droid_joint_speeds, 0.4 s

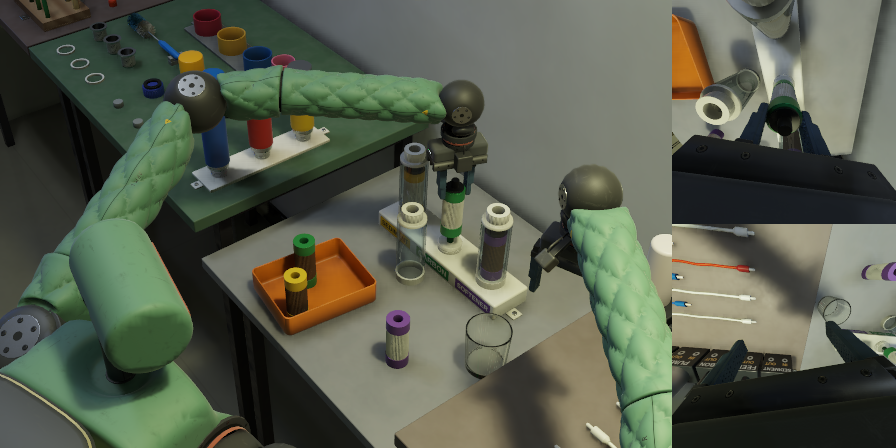R joints 154 69 -129 114 -63 102 -140, 591 -453 233, 0 0 -100, 0 100 0, 110. L joints 112 12 -105 73 -67 86 107, 879 -87 99, 0 0 -100, 76 -65 0, 43. Torso joints 507. Camera -467 -785 1292, 61 45 -65, 58 -81 -2

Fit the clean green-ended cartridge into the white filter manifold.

[0.00, 0.00, 0.00, 0.00, 0.00, 0.00, 0.00, 0.00, -0.05, 0.01, -0.02, 0.03, -0.04, -0.05, 0.02, 0.72, 0.000]
